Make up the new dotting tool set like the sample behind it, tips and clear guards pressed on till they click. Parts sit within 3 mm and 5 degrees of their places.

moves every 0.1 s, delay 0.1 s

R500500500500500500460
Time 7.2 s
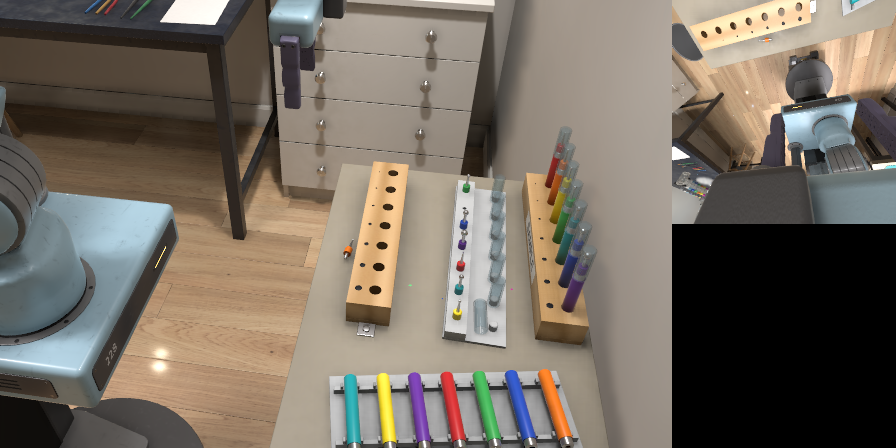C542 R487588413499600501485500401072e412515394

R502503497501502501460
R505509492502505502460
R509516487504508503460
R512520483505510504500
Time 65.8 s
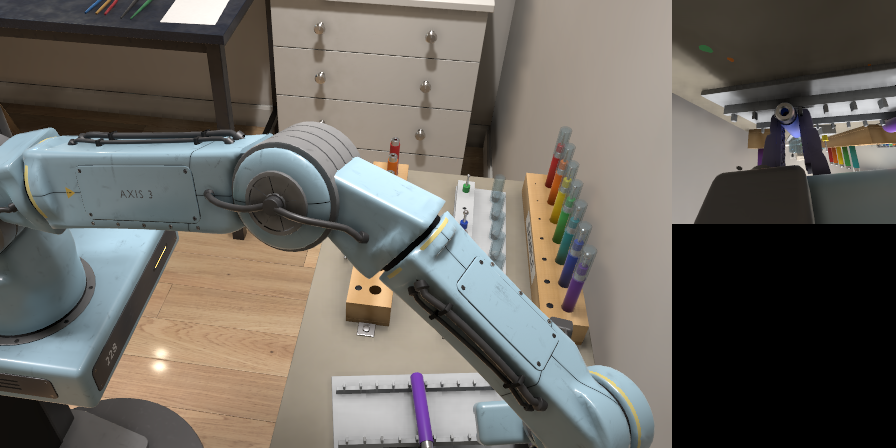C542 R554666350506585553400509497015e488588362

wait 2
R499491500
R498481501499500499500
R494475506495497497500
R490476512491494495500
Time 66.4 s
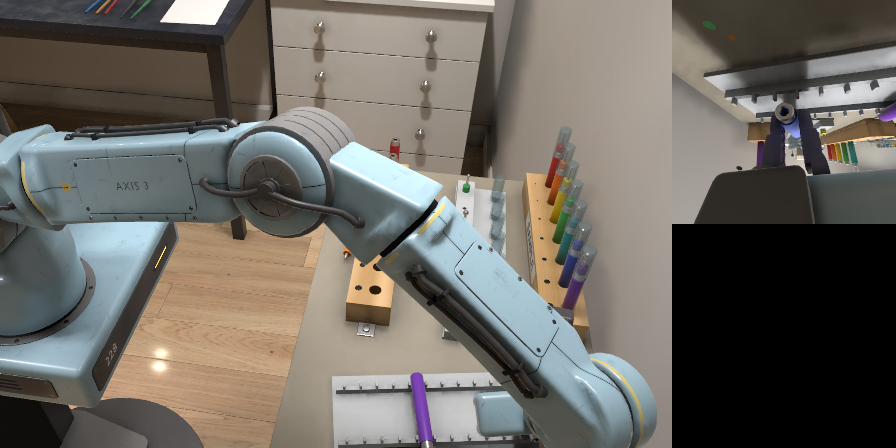C542 R553660351507585552401510496015e487585362

R487478517488493493500
R486480518487492492500
R486481519486492492500
R486481518486492492500
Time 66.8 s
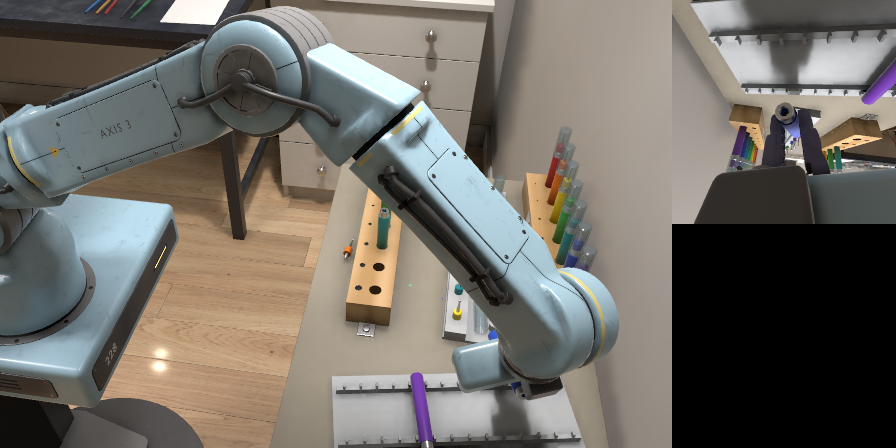C542 R547651358512592537403519483015e482566374

R486481519486492492500
R486481519486492491500e478468534
R486481519486492491500e477471532
R486482518486492492500
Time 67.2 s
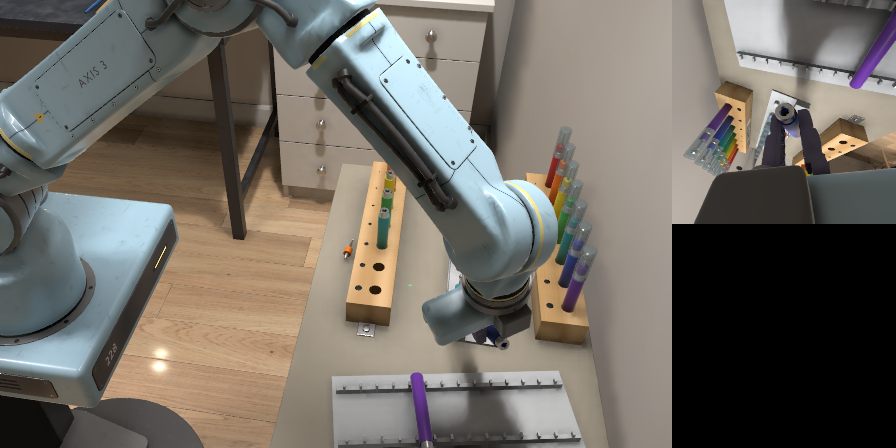C542 R541643366521596518409526467015e473551388

R486484518486492492500
R487487520486492491500
R487490520486492491500
R487493519486492492500
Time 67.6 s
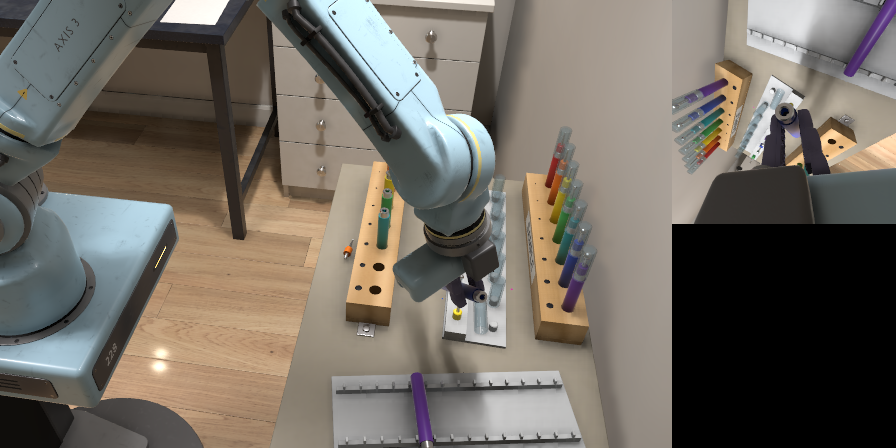C542 R535637374532595501418528450015e462540399

R487495519486492492500
R487498519486492491500
R486501520486492491500
R487503520486492491500
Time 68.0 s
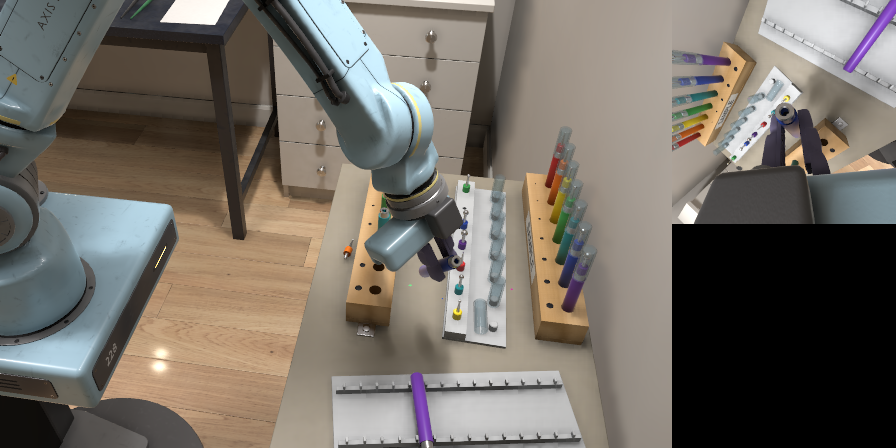C542 R529635383545588486429526435015e453534408

R487505520486492491500
R487506520487492491500
R486507520487492491500
R486508520486492491500
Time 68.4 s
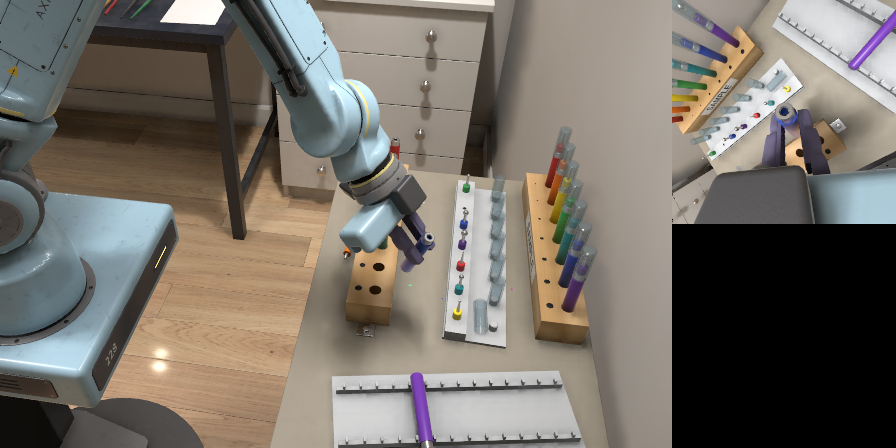C542 R523637391558578475440519422015e448532417

R486508521486492491500
R487509521486493491500
R487508519487493492500
R488507518488493492500
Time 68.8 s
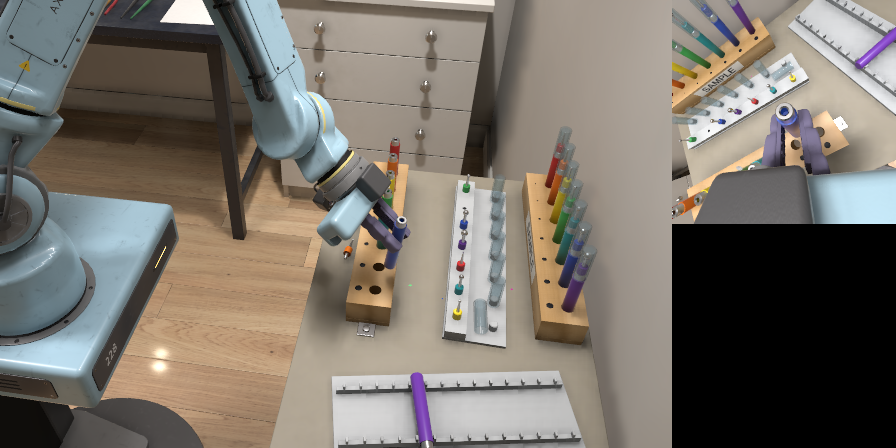C542 R517641401571562467453507412015e446538432

R490505514490494494500
R493503510493496496500
R497501505497498498500
R499501501499499499500
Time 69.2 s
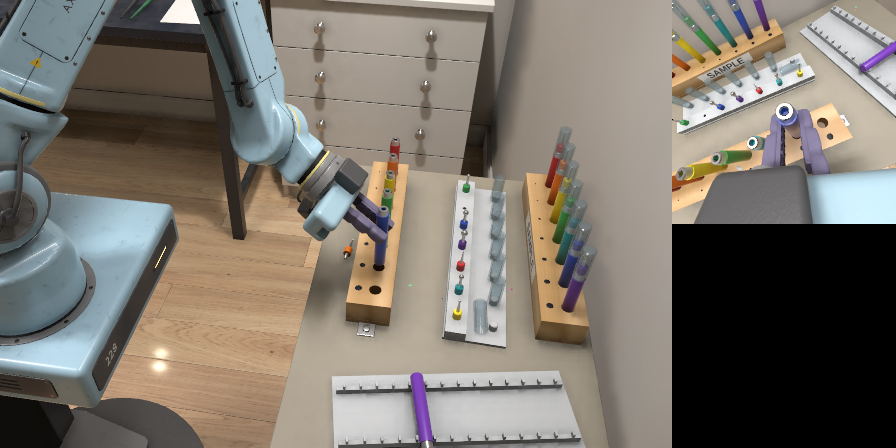C542 R513643405577553465459500409015e445541440

hold
hold
R500503501
R500506501
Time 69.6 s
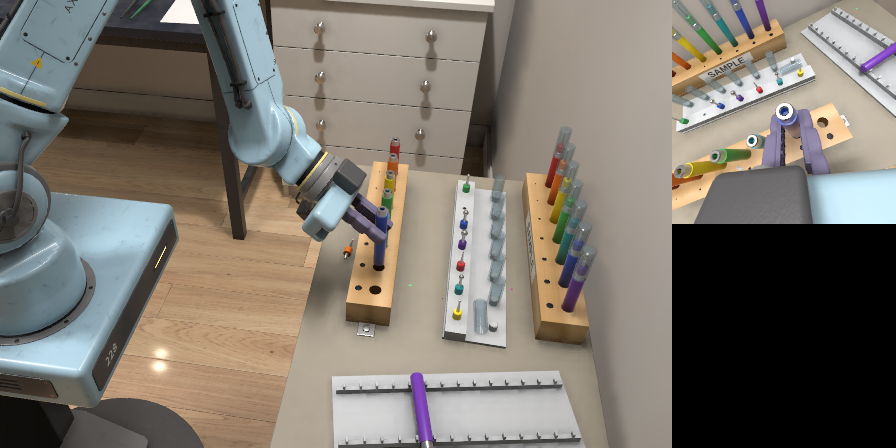C542 R513643405578552465459500409015e446542441

R500507500
R500507500
R500510500
R500512500
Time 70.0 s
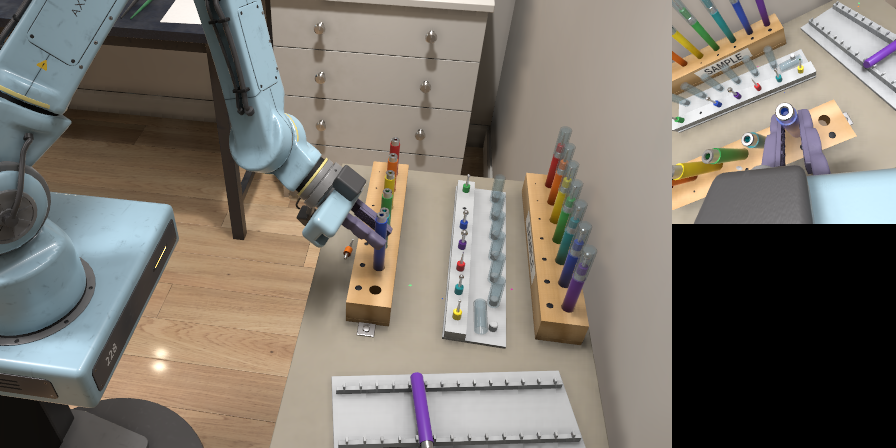C542 R513646406578552465459500409015e447544442

R500513500501500501500
R499513500
R499511500
R499508500
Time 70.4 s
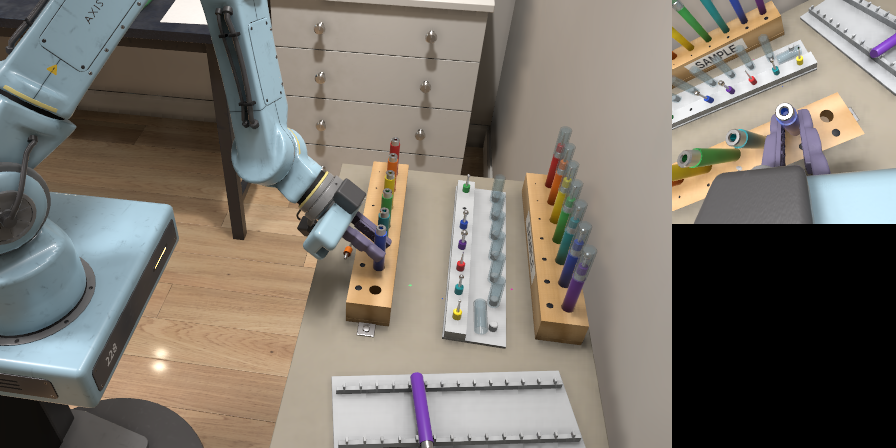C542 R513651406578553466460500409015e451549443

hold
hold
R500501501500500500510
R500501502500500500509
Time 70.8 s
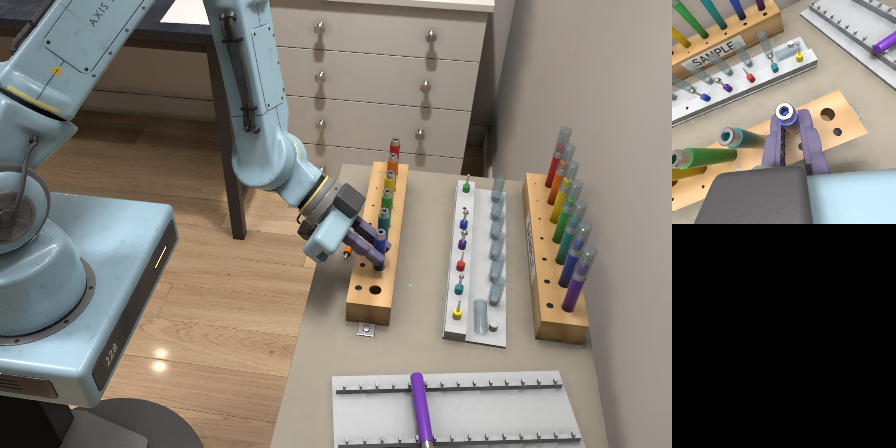C542 R513653405578553466459500409015e453551444

hold
hold
hold
hold
hold
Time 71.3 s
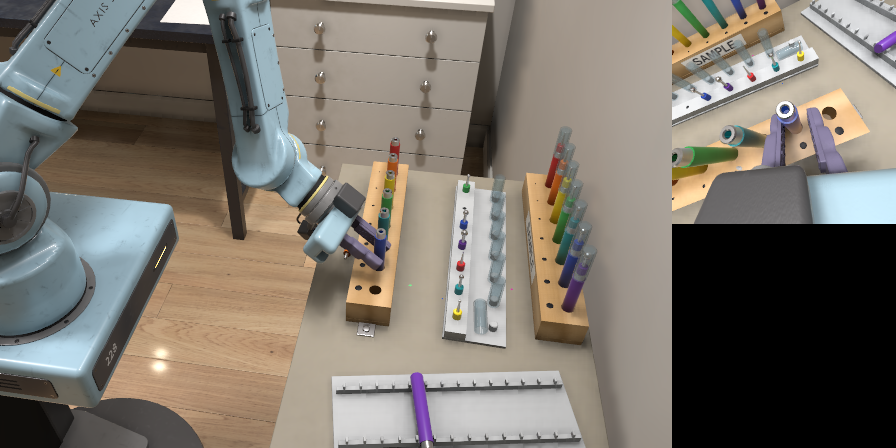C542 R513653406578553466460500409024e453551445

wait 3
R492495504
R484489507
R476482510
R473479509502501501500
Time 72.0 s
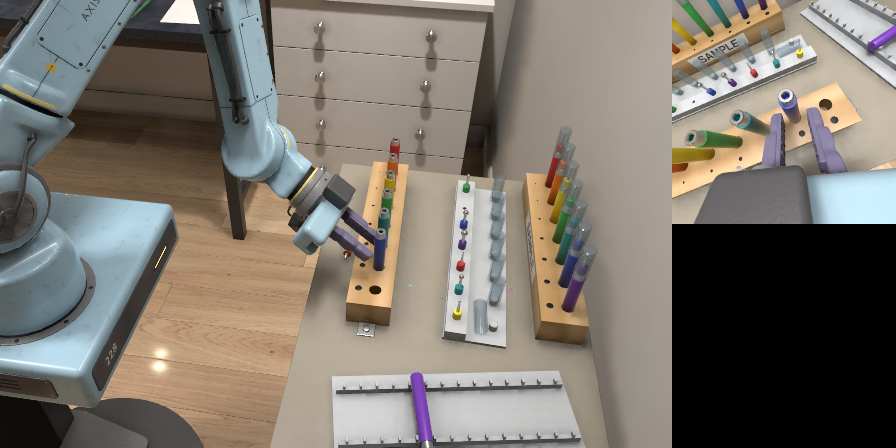C542 R507649409578553466460500409024e446546445

R477479502506503504500
R487482492511506508500
R498486484513507509500
R504490481514507510500
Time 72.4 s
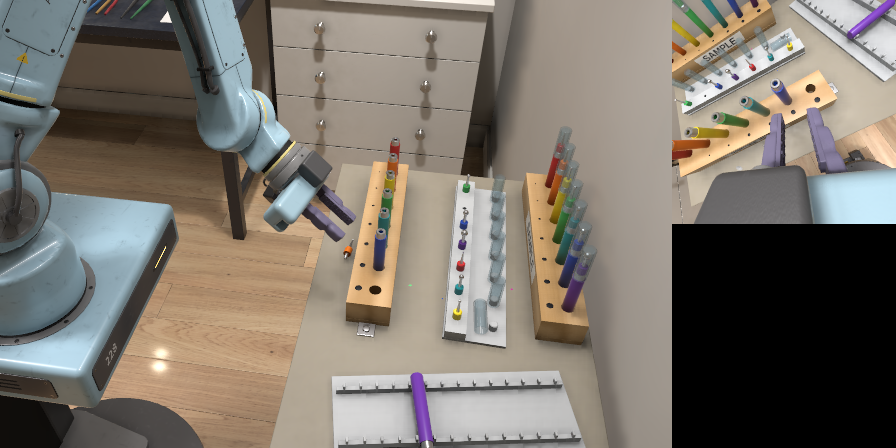C542 R501641406570565469452509413024e437533433

R507494480514507510500
R508497479514507510500
R509499479514507510500
R509501479514507510500
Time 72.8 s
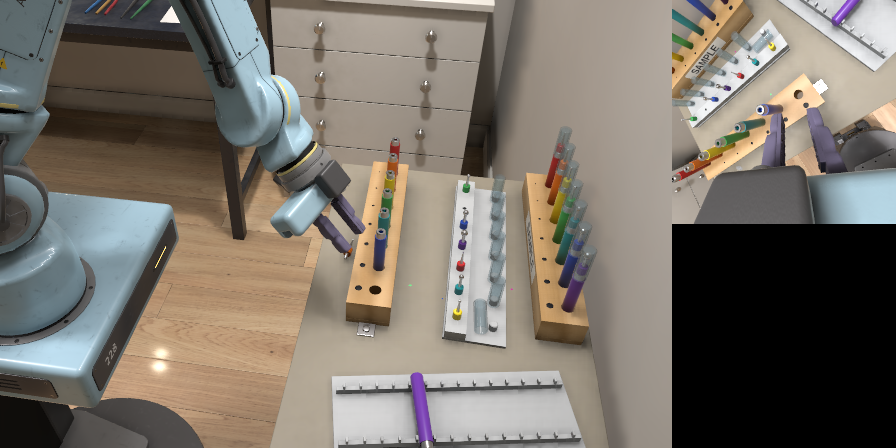C542 R504640398556580478441520421024e438527417

R508503479514507510500
R508505480514507510500
R508507481513507509500
R507508482512507509500
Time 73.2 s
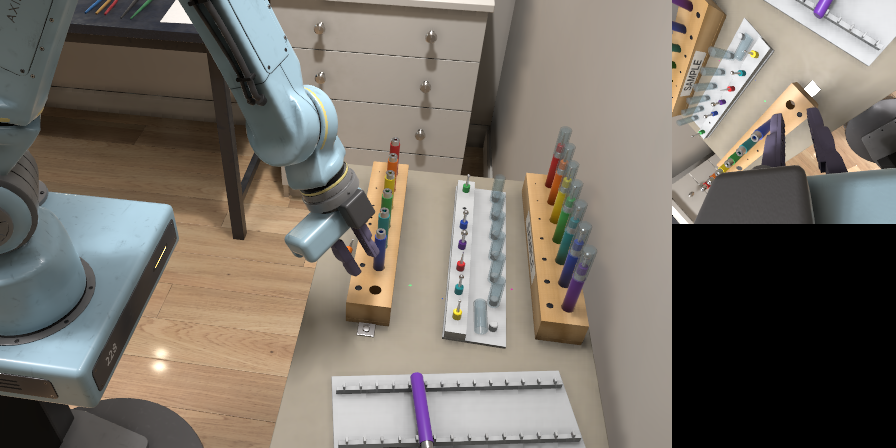C542 R507642389542590490430526433024e444527401

R507509482513507509500
R508509481514506509500
R508509480514507509500
R508509480514507510500
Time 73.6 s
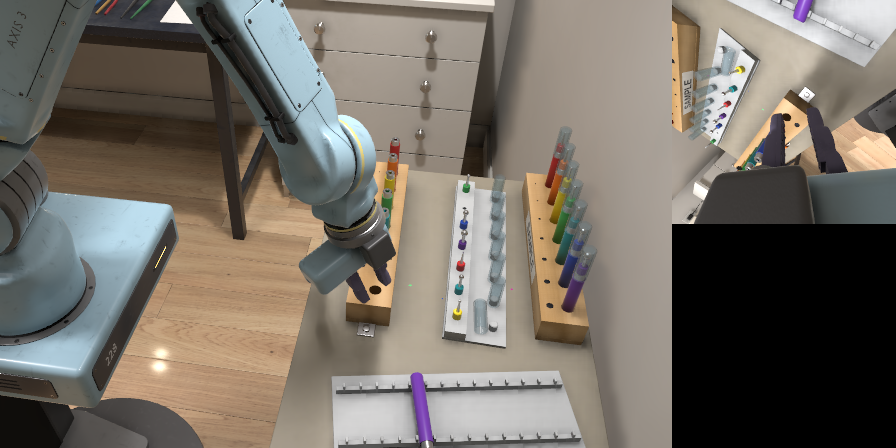C542 R510645382531595504421528445024e449529390

R508509481514507510500
R508509481514507510500
R508509481514507510500
R508509481514507509500
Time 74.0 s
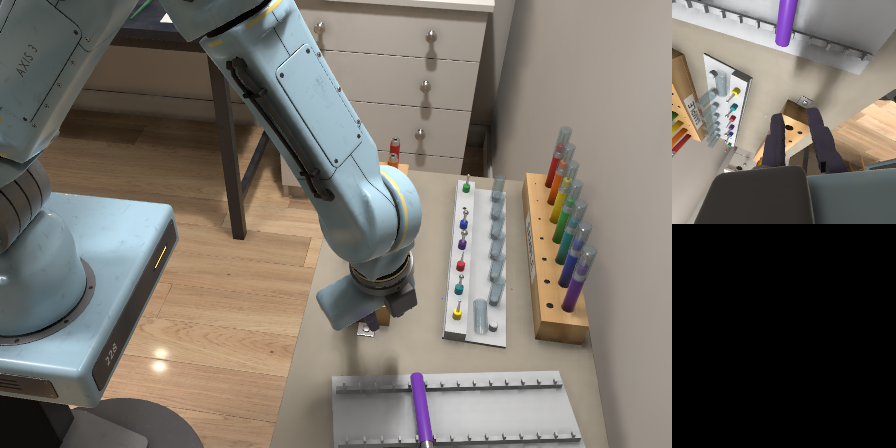C542 R514649374518596522412525460024e456535378

R508509481514507509500
R508508481514507510500
R508508480514507510500
R508508481514507509500
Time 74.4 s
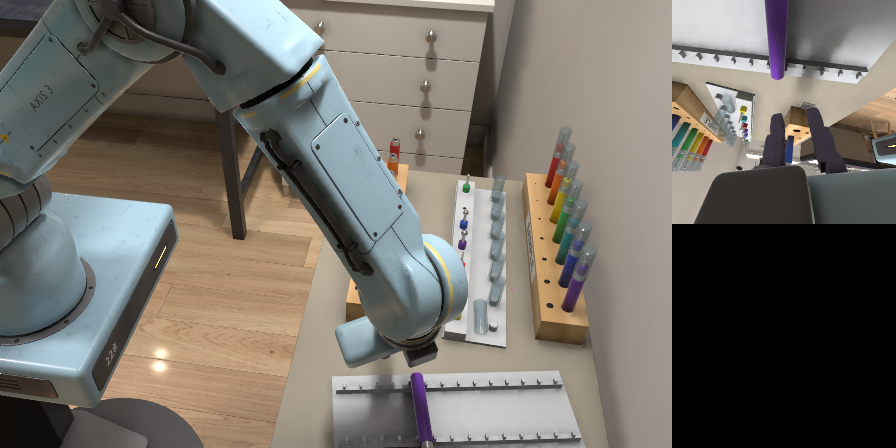C542 R518653364507590543405518476024e465547364

R509508481514507510500
R509508481514507510500
R508507482514507509500
R508507482514507509500
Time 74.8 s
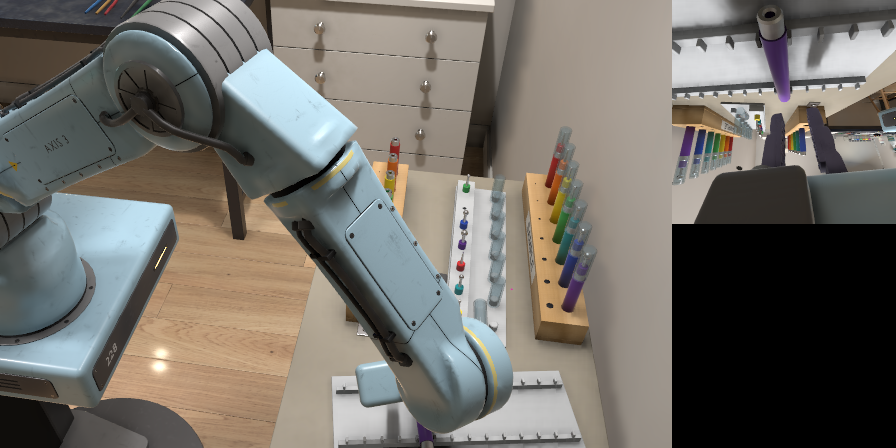C542 R521656357500581559401509488024e469556356

R507506485511506507500
R505504489508504505500
R503502494504502503500
hold
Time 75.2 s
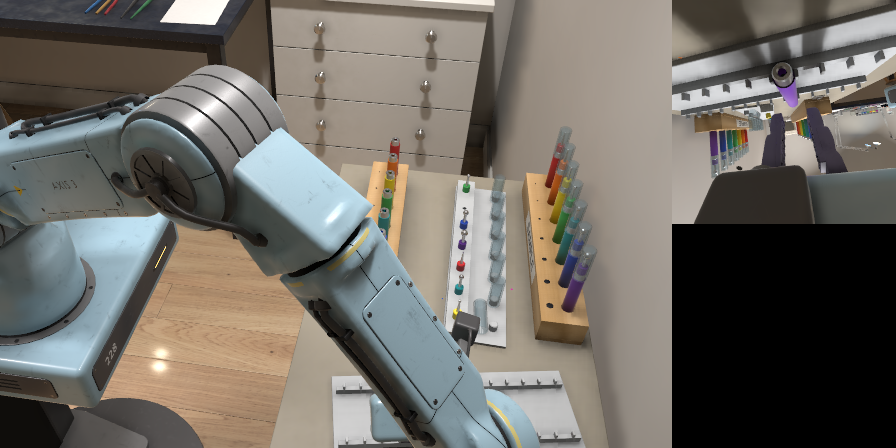C542 R524658351498571570400500497024e473569346

R500500501
hold
hold
R500504501
R499510500
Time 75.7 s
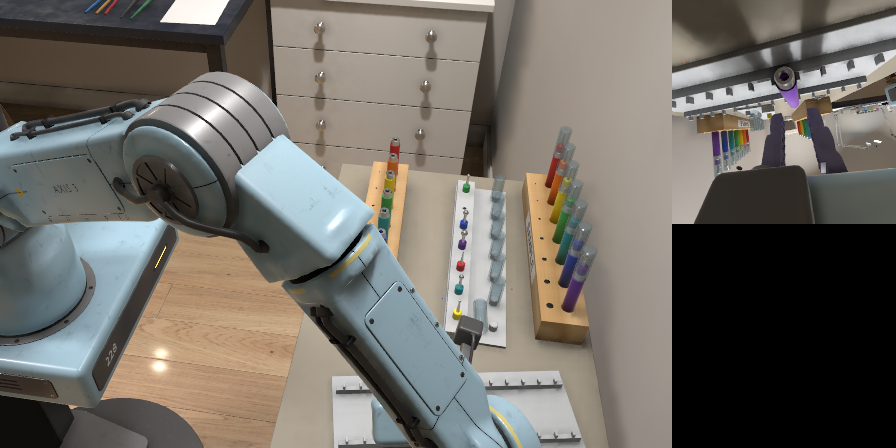C542 R524658351498571570400500497024e473569346

R499513500
R499513500
R500511501501501500500
R500510500
